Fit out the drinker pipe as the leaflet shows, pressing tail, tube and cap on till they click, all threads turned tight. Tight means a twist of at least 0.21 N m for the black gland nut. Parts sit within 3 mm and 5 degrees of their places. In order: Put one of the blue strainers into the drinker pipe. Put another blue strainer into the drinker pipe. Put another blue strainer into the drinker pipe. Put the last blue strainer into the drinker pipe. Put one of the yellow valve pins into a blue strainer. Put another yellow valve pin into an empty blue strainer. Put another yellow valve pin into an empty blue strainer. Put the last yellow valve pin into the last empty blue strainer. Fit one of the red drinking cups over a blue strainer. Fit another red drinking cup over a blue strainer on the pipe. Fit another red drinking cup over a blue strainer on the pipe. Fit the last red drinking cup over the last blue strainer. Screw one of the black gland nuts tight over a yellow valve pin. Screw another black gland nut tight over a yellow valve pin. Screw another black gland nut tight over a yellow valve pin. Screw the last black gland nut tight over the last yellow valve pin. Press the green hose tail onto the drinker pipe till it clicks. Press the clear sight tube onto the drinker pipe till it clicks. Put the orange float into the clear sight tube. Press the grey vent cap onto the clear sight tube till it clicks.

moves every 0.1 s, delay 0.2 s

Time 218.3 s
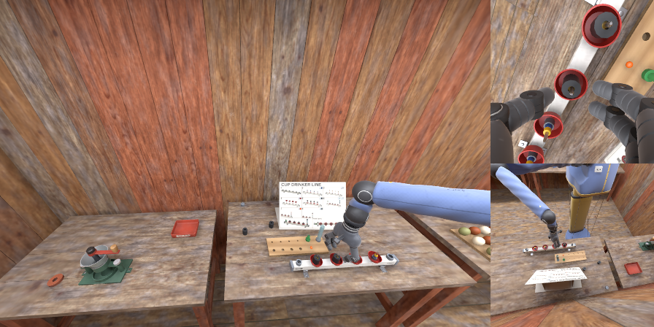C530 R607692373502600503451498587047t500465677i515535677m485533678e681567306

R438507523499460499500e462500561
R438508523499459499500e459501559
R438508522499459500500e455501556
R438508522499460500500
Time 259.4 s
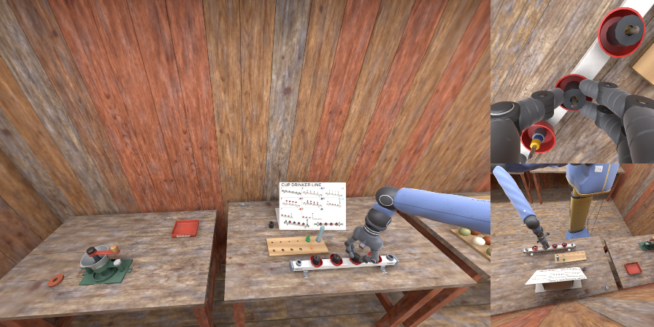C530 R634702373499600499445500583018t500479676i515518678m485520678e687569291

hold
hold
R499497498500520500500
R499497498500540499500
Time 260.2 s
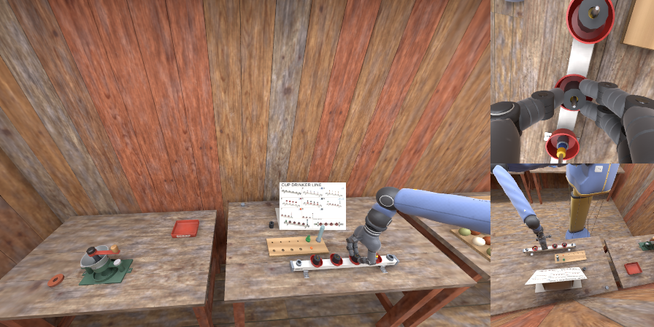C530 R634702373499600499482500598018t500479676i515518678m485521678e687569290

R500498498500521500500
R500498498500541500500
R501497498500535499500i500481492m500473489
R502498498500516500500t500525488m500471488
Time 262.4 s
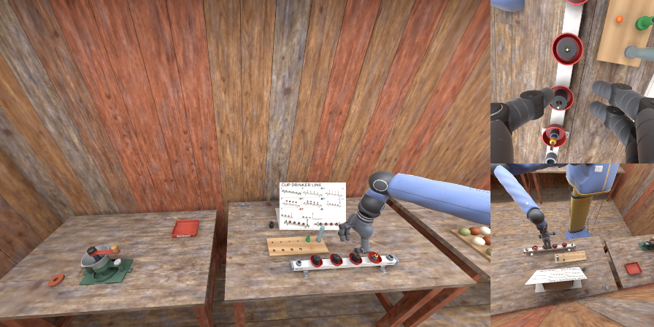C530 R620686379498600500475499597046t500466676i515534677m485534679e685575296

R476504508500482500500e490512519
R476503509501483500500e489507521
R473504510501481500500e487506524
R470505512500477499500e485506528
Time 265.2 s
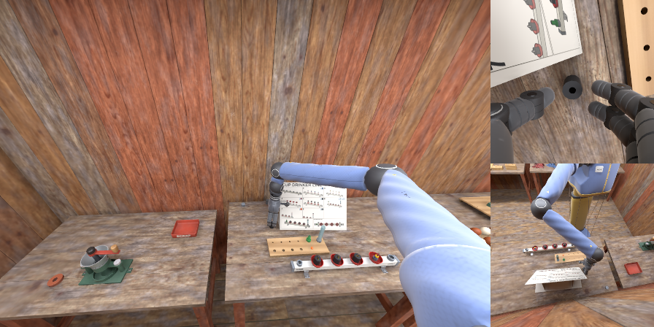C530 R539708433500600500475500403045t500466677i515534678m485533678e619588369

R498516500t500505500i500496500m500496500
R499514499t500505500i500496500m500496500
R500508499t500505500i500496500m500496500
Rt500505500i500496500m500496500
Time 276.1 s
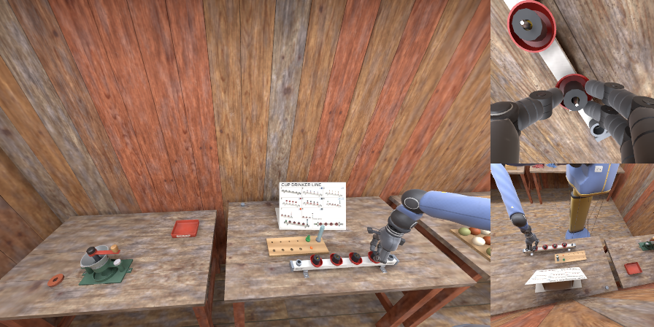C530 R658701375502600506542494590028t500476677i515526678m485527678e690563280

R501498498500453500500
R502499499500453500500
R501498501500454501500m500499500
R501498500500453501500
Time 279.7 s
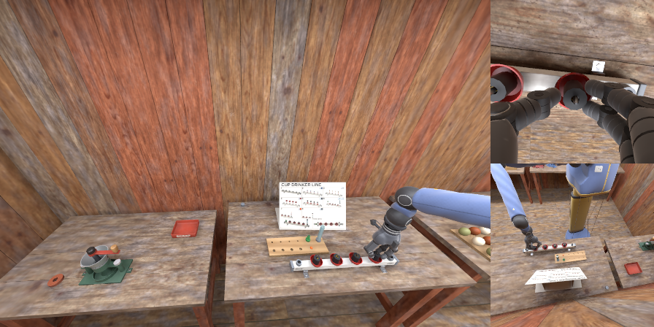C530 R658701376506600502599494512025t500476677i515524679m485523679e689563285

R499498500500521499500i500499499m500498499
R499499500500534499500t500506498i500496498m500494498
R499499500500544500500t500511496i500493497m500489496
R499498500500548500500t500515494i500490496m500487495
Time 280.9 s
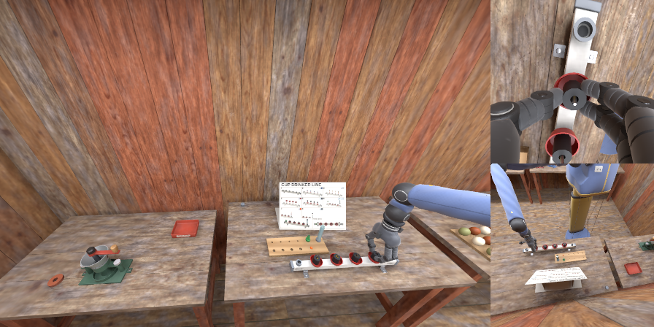C530 R659701376502600495510494401019t500478676i515520678m485520678e687566289

R500498498500549500500
R500498498500549499500
R500497498500549499500
R499498498500549500500
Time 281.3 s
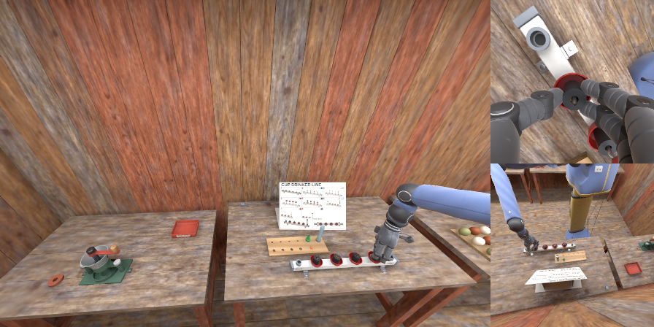C530 R659701376497600495433494426019t500478676i515520678m485520678e688565287

R499498497500549500500
R499498497501548500500
R499498498501548500500
R499498498500547500500
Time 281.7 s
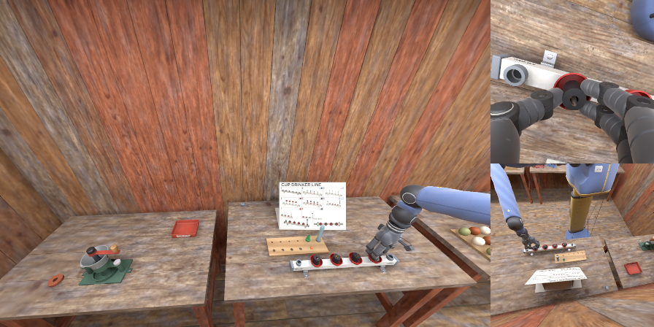C530 R659701376495600498402494479019t500478676i515520678m485520678e688563285

R498498498500547500500
R498498498500547500500
R498498498500547500500
R498498498500547500500
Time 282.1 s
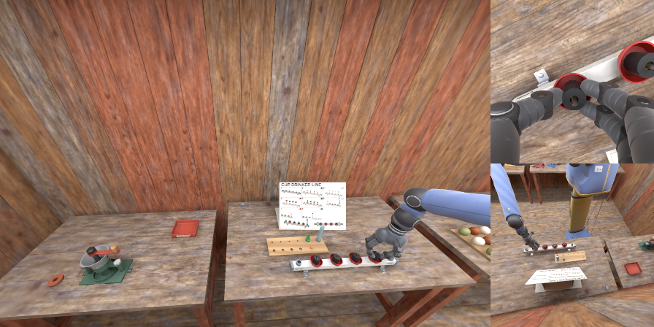C530 R659701376495600502412494548019t500478676i515520678m485520678e689560283

R498498498501548500500e502504496
R498498498501547500500
R497497499500550500500
R497498499500548500500
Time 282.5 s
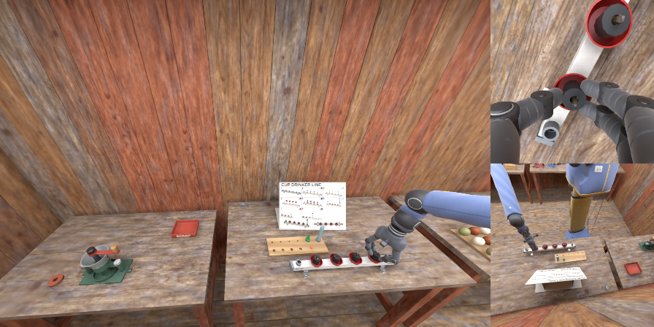C530 R659701375497600505462494592019t500478676i515520678m485520678e690559281

R497498499500547500500
R497498499500547500500
R498498500500544500500
R498498500500539499500
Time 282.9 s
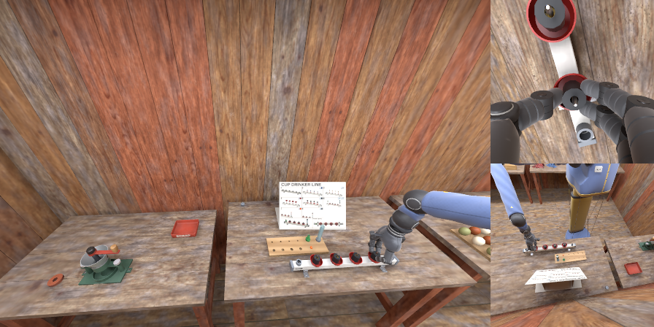C530 R659701375501600506532494594019t500478676i515520678m485520678e689560281

R498498499500526499500
hold
R499498499500502500500
hold
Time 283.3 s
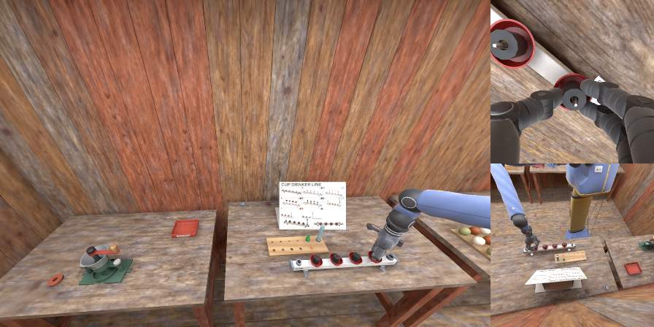C530 R658701376504600505577494564019t500478676i515520678m485520678e689562283

Rt500512496i500492497m500490497
R499497499501498500500t500505499i500497499m500496499
R499497499500495500500t500499500i500501500m500501500
R499497498500486500500t500498500i500502500m500502500
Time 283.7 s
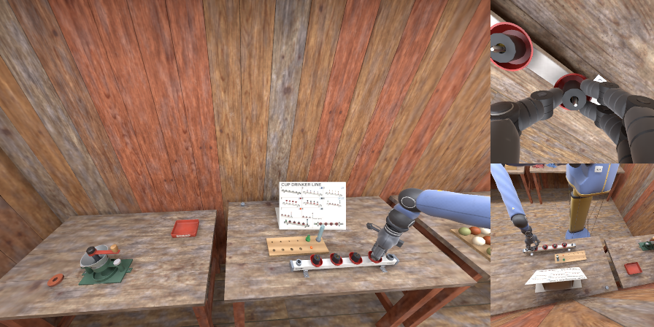C530 R658701376504600504578494562019t500478676i515520678m485520678e689562283

R499497499500475500500t500497500i500503500m500503500
R500497498500464500500t500496500i500503500m500504500
R501498498500457500500t500496500i500505500m500505500
R501498498500454500500i500504500
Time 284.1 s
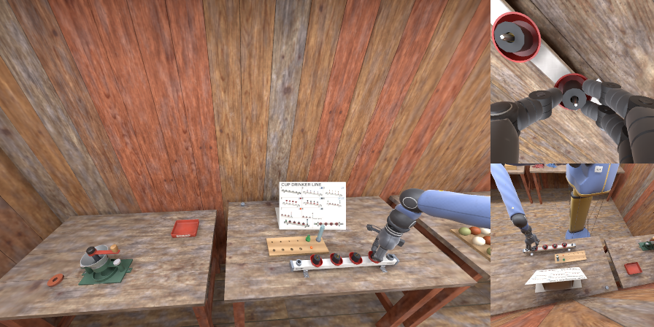C530 R658701376503600505558494581026t500475677i515523678m485523678e689560282

R500499499500453501500m500502500
R500499499500453501500
R500499499500454500500
R500498500501454500500e501505501
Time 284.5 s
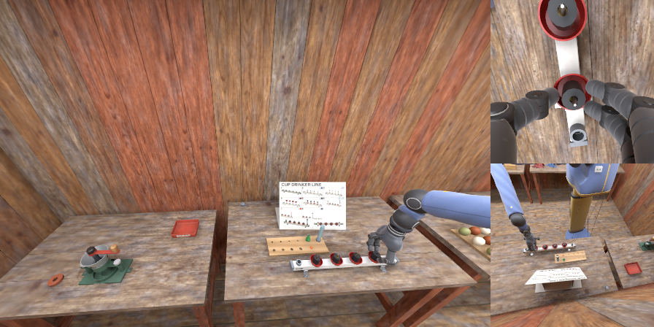C530 R659701376498600506493494600033t500472677i515527678m485527679e690559281

R500498500501453500500
R500497499500453500500
R500498499499453500500
R499498500500454500500
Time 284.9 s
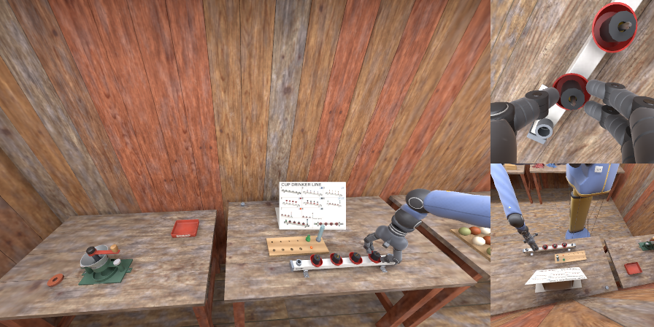C530 R659701376495600505438493578033t500472677i515527678m485527679e690560281

R499499500500453500500
R499499500500453500500
R499498500500453500500
R499498500500453500500
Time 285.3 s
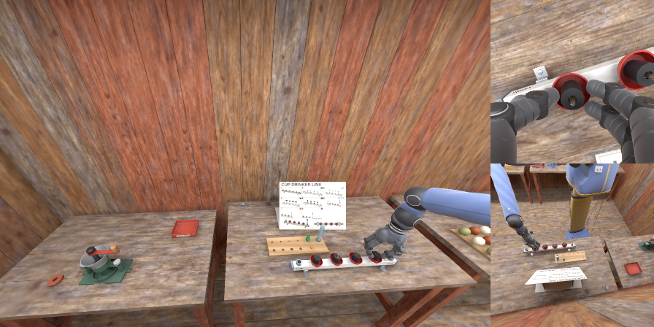C530 R659701376494600500401494511033t500472677i515527678m485527679e689562284

R499498500500452500500
R499498500500451500500
R498498499500450500500
R498499499500451500500
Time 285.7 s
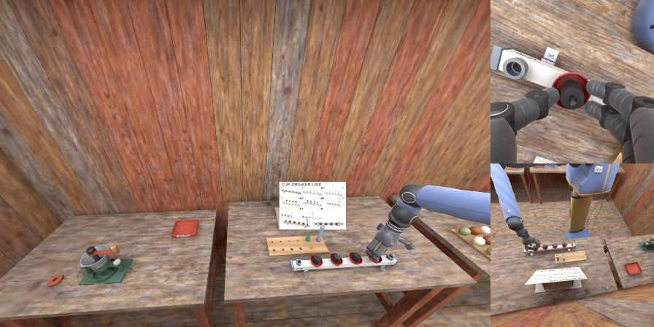C530 R659701376495600496413494452033t500472677i515527678m485527679e688564286

R498498499501452500500
R498498499501452500500
R498498499500451499500
R497499499500451500500
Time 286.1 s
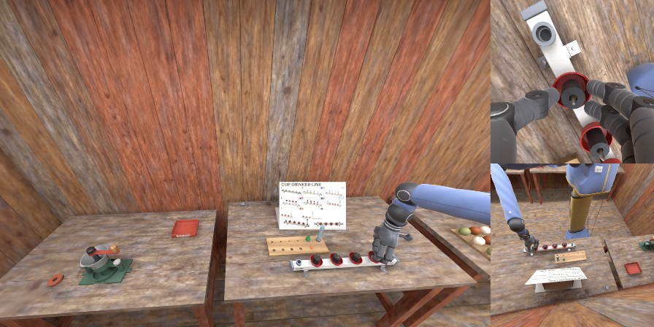C530 R659701376499600494476494403033t500472677i515527678m485527679e688565288

R498498499500451500500
R499498498500451500500
R499498498500452500500
R499498497500451500500
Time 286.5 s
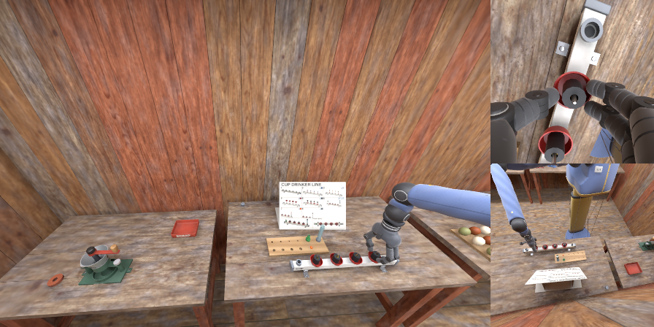C530 R658701376503600495539494408033t500472677i515527678m485527679e688566288

R498498497500451500500
R499498498500452500500
R499498498500454500500
R499498498500458501500
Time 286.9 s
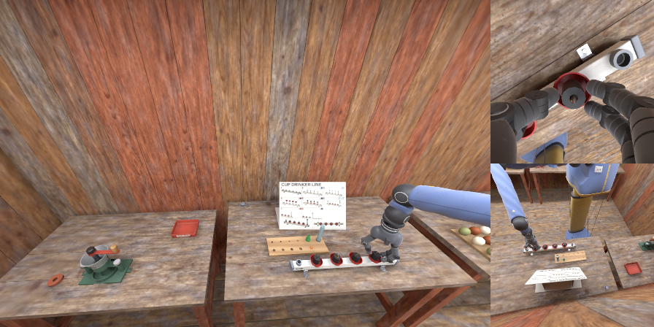C530 R658701376506600498590494457033t500472677i515527678m485527679e688564287

R499499498500471501500
R499498499501487500500
R499498499
hold
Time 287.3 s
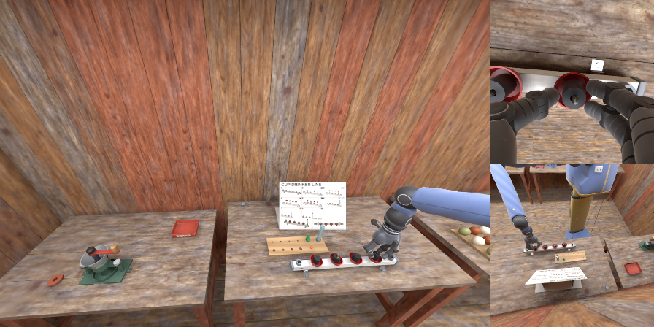C530 R658701376506600502599494516033t500472677i515527678m485527679e689562285

Rt500501500i500499500m500498500
R499498499500502500500t500506500i500494500m500494500
R499499499500504500500
R499499499500504500500t500506500i500494500m500494500
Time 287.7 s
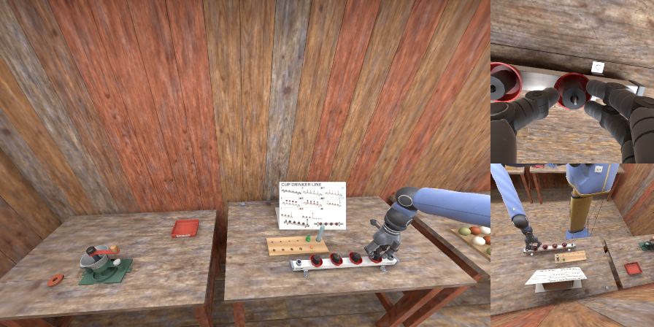C530 R658701376506600502598494516032t500472677i515527678m485527678e689562285

R499498499500504500500t500502500i500494500m500494500
R499498499500510500500t500502499i500499499m500498499
R499499500500518500500t500507497i500496498m500495498
R499499500500529500500t500512495i500492496m500491496
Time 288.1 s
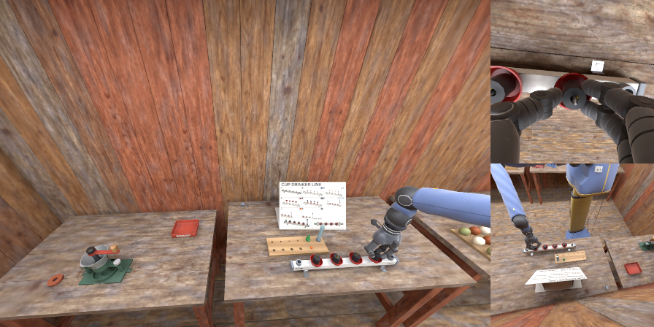C530 R658701376506600502599494509022t500477677i515521679m485521679e689562286

R500498500500540500500t500515495i500489497m500489496
R500498500500547500500t500514495i500490497
R500498500500549499500
R500498500500549499500
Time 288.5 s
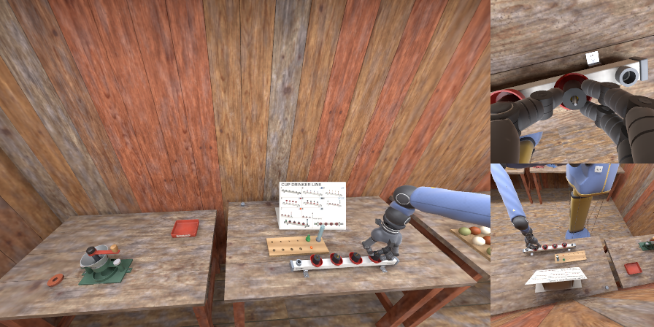C530 R658701376506600499595494470020t500478676i515520678m485521678e688564287

R501497500500549499500
R501497500500550500500
R501498499500549500500
R501498499500549499500
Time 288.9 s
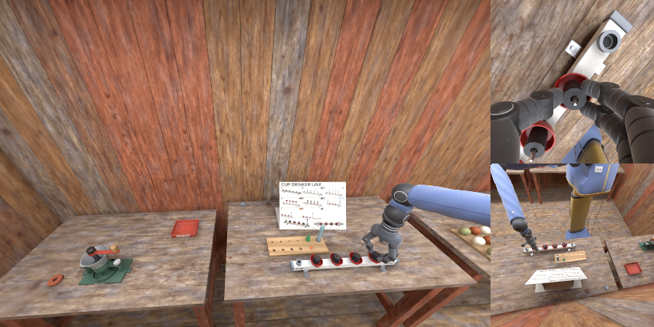C530 R659701376503600495543494410020t500478676i515520678m485521678e688566289

R501498498500550499500
R501498498500550500500
R501498498500549500500
R500497498500549500500
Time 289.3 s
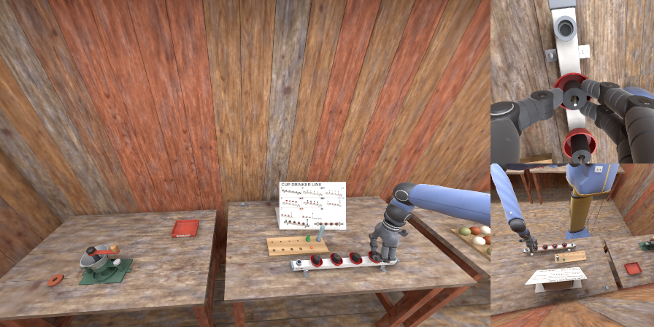C530 R659701376500600494480494402020t500478676i515520678m485520678e688566289

R500497498500549500500
R500498497500548500500
R500498497500547499500
R499498497500547499500
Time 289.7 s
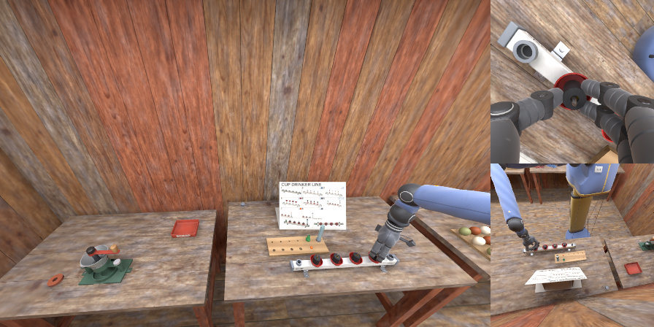C530 R659701376496600496420494440019t500478676i515520678m485520678e688563287

R499498497500547500500
R499498497501547500500
R498498497501547500500e502499495
R498497497500548500500
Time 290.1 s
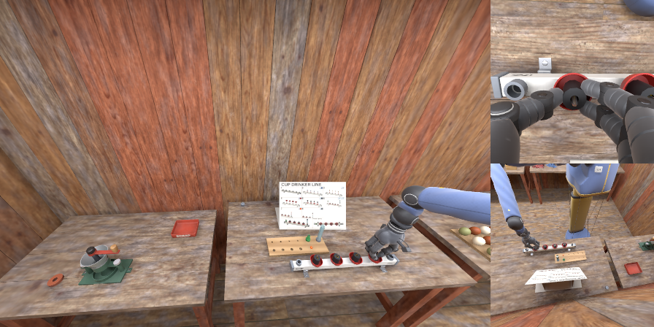C530 R660701376494600500401494514019t500478676i515520678m485520678e689560284

R498498498500549500500
R498498498500548500500
R497498498500547500500
R497498498501547500500
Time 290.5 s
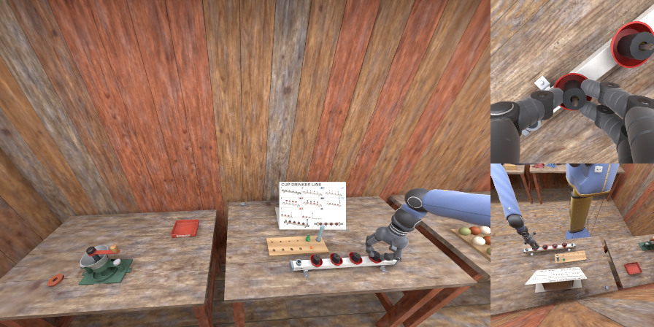C530 R659701375496600504434494575019t500478676i515520678m485520678e689559282

R497498499501547500500
R498498499500547500500
R497498499500548500500
R497498500500548500500
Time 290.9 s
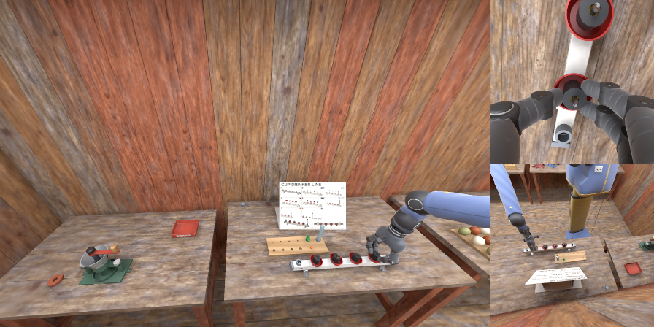C530 R659701375499600506489494599019t500478676i515520678m485520678e689558281

R498498500500546500500
R498498500500542500500
R498498500500534500500
R499498500500518499500
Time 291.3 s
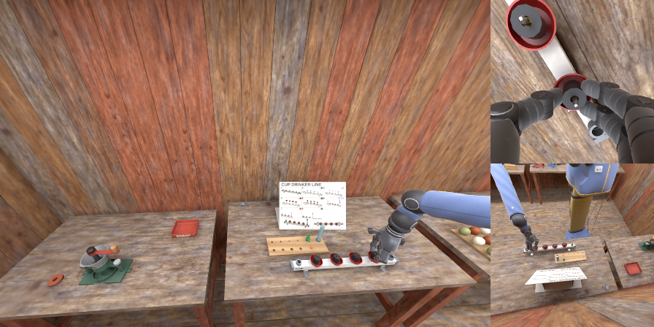C530 R658701375503600505561494579019t500478676i515520678m485520678e689560283

hold
hold
R499497499501498500500t500511496i500492497m500492497
R499497499501494500500t500505499i500496499m500496499
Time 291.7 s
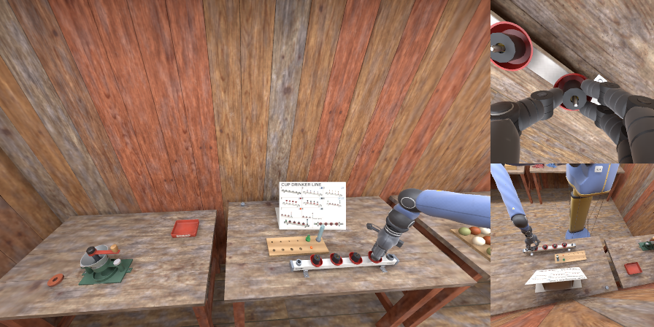C530 R658701375504600504578494562019t500478676i515520678m485520678e689561284

R500497499500483500500t500499500i500501500m500501500
R500497499500472500500t500498500i500502500m500502500
R500497499500462500500t500497500i500503500m500503500
R500497499500456500500t500497500i500504500m500504500
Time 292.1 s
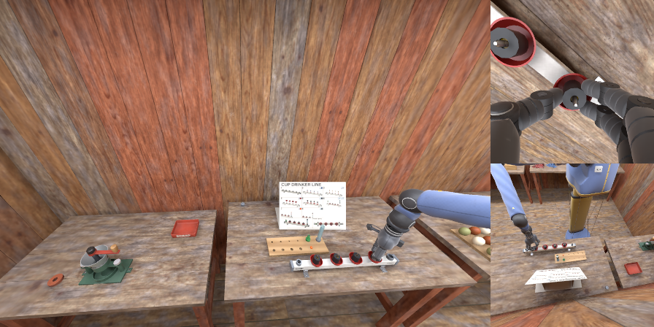C530 R658701375504600505571494571021t500477677i515521678m485521678e689560283

R500498499500454500500t500496500i500504500m500505500
R500499498500454500500t500496500m500503500
R500499498500454501500t500498500i500502500e501504499
R500498499500454501500
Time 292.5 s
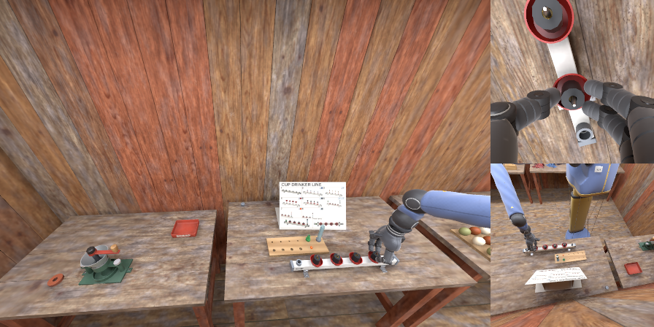C530 R659701376500600506517494598029t500473677i515525678m485525678e689558282

R500498500500454500500
R500499499500454500500
R499498500500453500500
R500497500500453500500
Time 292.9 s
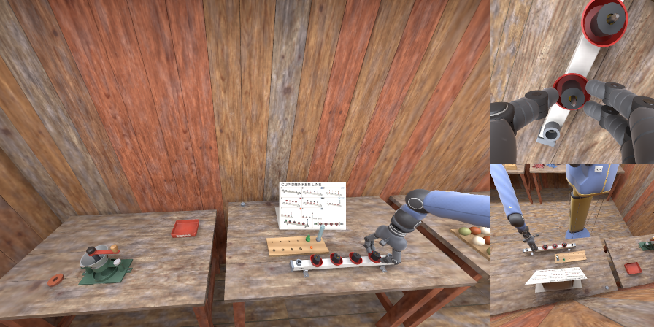C530 R659701376496600505451494587033t500471677i515527678m485527678e689558282

R500498499500453500500
R500499500500453500500
R499498500500452500500
R498498500500452500500
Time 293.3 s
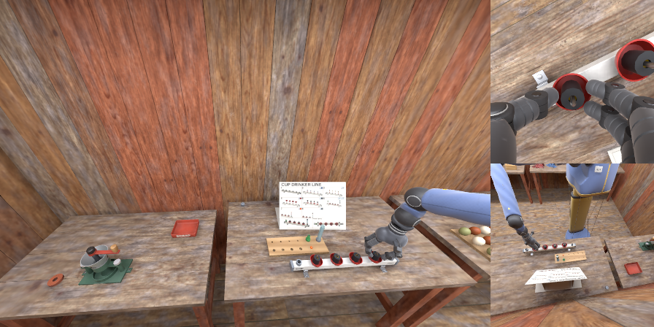C530 R659701376494600501407494535033t500471677i515527678m485527678e689560283

R498498500500452500500
R498499500500451500500
R499499499500452500500
R498498499501452500500
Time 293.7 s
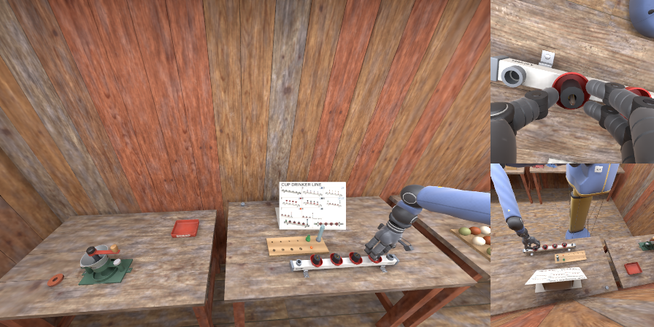C530 R659701376495600496410494457033t500471677i515527678m485527678e688563287

R498498499500451500500
R498498499500451500500
R498498499500450500500
R498498499501450499500
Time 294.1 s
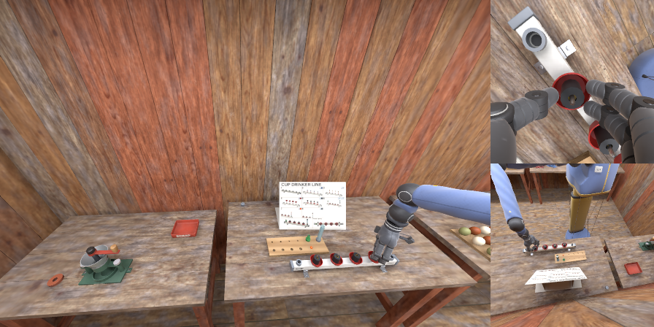C530 R659701376498600494453494412033t500471677i515527678m485527678e688565288

R498498499500450500500
R499498498500454500500
R499499498500459500500
R499498498500473500500
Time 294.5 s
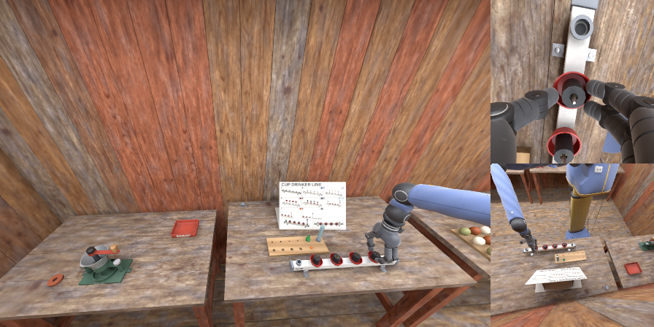C530 R658701376503600495533494406033t500471677i515527678m485527678e688566289

hold
R499498499
hold
Rt500503500i500497500m500497500
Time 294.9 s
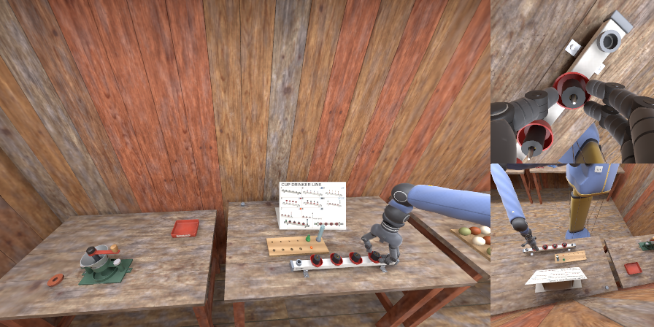C530 R658701376504600496561494421033t500471677i515527678m485527678e688565289

R500498499501502500500t500506500i500495500m500494500
R501498500501503500500i500495500
R501499499500504500500t500506500i500495500m500494500
R500499499500505500500t500500499i500495500m500494500
R500498499500511500500i500495500m500500499
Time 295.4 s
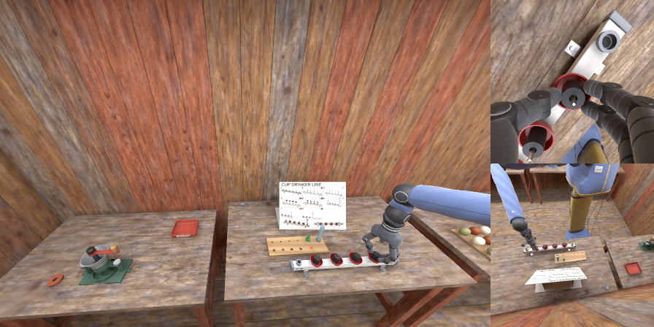C530 R659701376504600496559495419025t500475677i515523678m485522678e688565288

R500498499500519499500t500505498i500498499m500497498
R500499500500532499500t500518494i500491496m500489495
R500499500500543500500t500527489i500484493m500481493
R501498499500548500500t500528488i500481492m500478492
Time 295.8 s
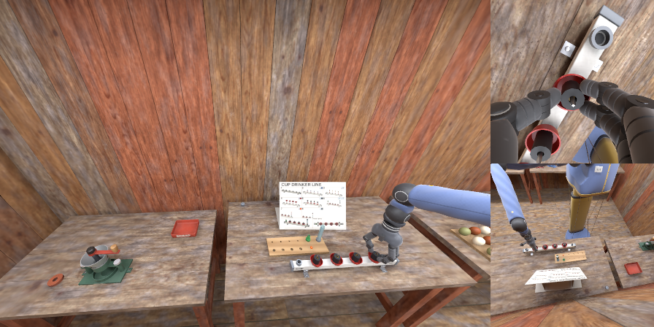C530 R659701376504600495539494408022t500476676i515519678m485521678e687566289

R501497498500550500500t500528487i500480492m500476491
R501497498500550500500
R501497498500550499500
R501497497500550499500
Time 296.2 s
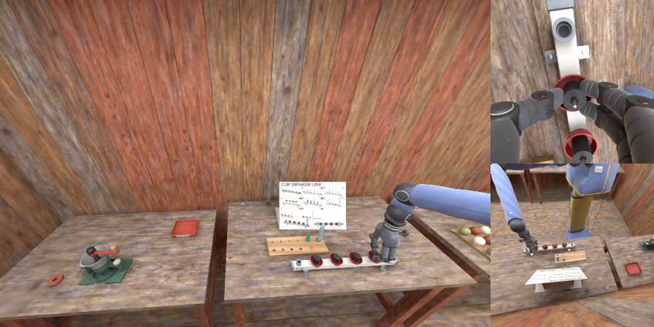C530 R659701376500600494478494403018t500479676i515519677m485520678e688566288

R500497497501549499500
R500497498501549499500
R500497498500548500500
R500497498500548500500
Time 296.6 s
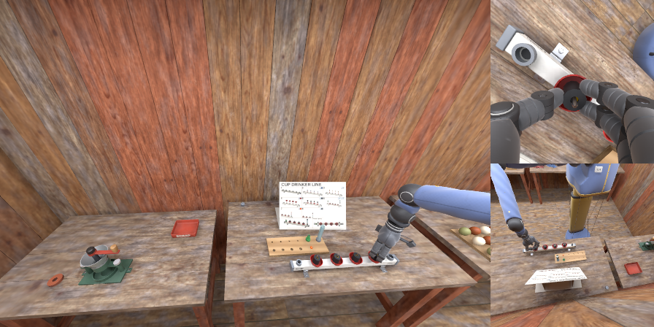C530 R660701376496600496418494443018t500479676i515518677m485520678e688563287

R500497498501548499500
R500497498501548499500e502499494
R500497498500547500500
R500497498500549500500
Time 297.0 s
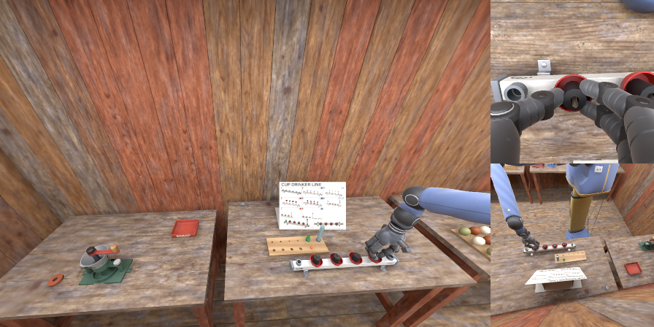C530 R660702376494600500401494510018t500479676i515519678m485520678e689560285

R500498499500549499500
R500498499500546499500t500526488m500474489
R500498500500541500500
R501498500500532500500
